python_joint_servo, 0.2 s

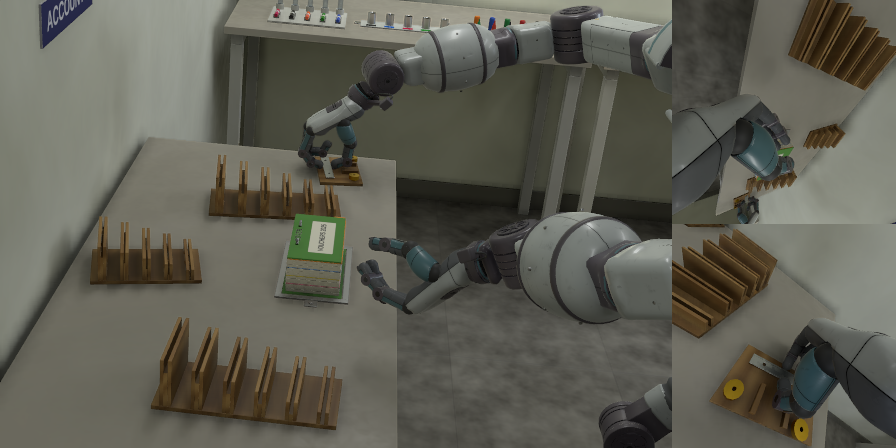R joints 91 73 -76 88 77 -40 10, 765 -549 6, -1 1 -100, 99 13 0, 8, tips 24 34 133, 27 70 134, 9 54 93. L joints 125 69 -124 136 1 -37 -103, 654 165 150, 80 -59 12, -18 -5 98, 22, tips 21 -37 153, 30 -80 155, 6 -79 155. Torso joints 409. Base. Camera 710 1671 907, 1 -91 -42, -100 -5 8
right.servo_j([1.581, 1.281, -1.319, 1.534, 1.343, -0.698, 0.173])
right.gripper.move(0.008)
right.move_thumb(0.024, 0.034, 0.133)
right.move_index(0.027, 0.070, 0.134)
right.move_middle(0.009, 0.054, 0.093)
left.servo_j([2.177, 1.197, -2.172, 2.377, 0.010, -0.648, -1.803])
left.gripper.move(0.022)
left.move_thumb(0.021, -0.037, 0.153)
left.move_index(0.030, -0.080, 0.155)
left.move_middle(0.006, -0.079, 0.155)
torso.move(0.409)
base.move(0.000, 0.000, 0.000)

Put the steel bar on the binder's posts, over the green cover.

right.servo_j([1.577, 1.277, -1.324, 1.527, 1.343, -0.697, 0.168])
right.gripper.move(0.007)
right.move_index(0.027, 0.068, 0.135)
left.servo_j([2.178, 1.194, -2.171, 2.376, 0.012, -0.648, -1.803])
